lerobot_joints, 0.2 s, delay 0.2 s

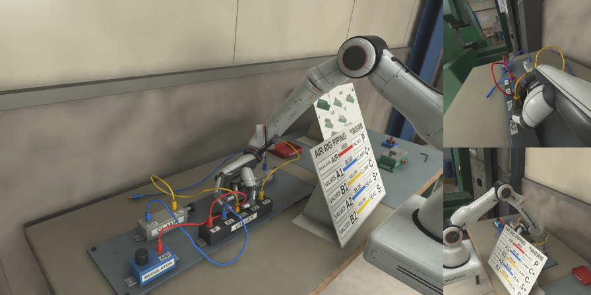R joints -3 53 92 40 82 -109, 535 251 56, -60 39 -70, 50 86 5, 0, tips 28 51 153, 26 80 155, 9 64 89, -15 61 80, -31 59 72. Torso joints 578. Base. Camera 2 839 627, 66 -63 -42, -67 -74 5
{"j1.pos": -2.8, "j2.pos": 52.8, "j3.pos": 91.8, "j4.pos": 40.1, "j5.pos": 82.3, "j6.pos": -108.8, "grip.pos": 0, "thumb_x.pos": 28.0, "thumb_y.pos": 51.1, "thumb_z.pos": 153.4, "index_x.pos": 26.0, "index_y.pos": 80.3, "index_z.pos": 154.8, "middle_x.pos": 9.0, "middle_y.pos": 64.1, "middle_z.pos": 89.2, "ring_x.pos": -14.7, "ring_y.pos": 60.9, "ring_z.pos": 79.7, "little_x.pos": -31.1, "little_y.pos": 59.4, "little_z.pos": 72.3, "t1.pos": 578.4, "forward.pos": 0.0, "left.pos": 0.0, "turn_left.pos": 0.0}

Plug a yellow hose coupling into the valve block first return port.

{"j1.pos": -3.1, "j2.pos": 51.9, "j3.pos": 91.6, "j4.pos": 38.3, "j5.pos": 82.2, "j6.pos": -105.4, "grip.pos": 0, "thumb_x.pos": 27.5, "thumb_y.pos": 72.7, "thumb_z.pos": 142.1, "index_x.pos": 30.0, "index_y.pos": 60.3, "index_z.pos": 143.2, "middle_x.pos": 9.0, "middle_y.pos": 64.2, "middle_z.pos": 89.2, "ring_x.pos": -15.1, "ring_y.pos": 61.4, "ring_z.pos": 79.4, "little_x.pos": -30.3, "little_y.pos": 59.3, "little_z.pos": 72.1, "t1.pos": 578.3, "forward.pos": 0.0, "left.pos": -0.1, "turn_left.pos": 0.0}
